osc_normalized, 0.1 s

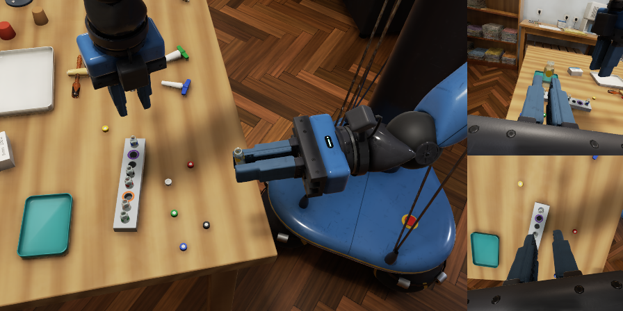R 470 -451 146, -6 -6 -100, -74 67 0, 24. L 520 -262 159, 50 -86 -9, -87 -50 0, 11. Camera 817 -186 622, -54 -17 -82, -36 93 5

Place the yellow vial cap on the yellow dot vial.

[-0.037, -0.127, -0.062, 0.031, -0.004, 0.062, 0.49, 0.000, 0.000, 0.000, 0.000, 0.000, 0.000, 0.99]
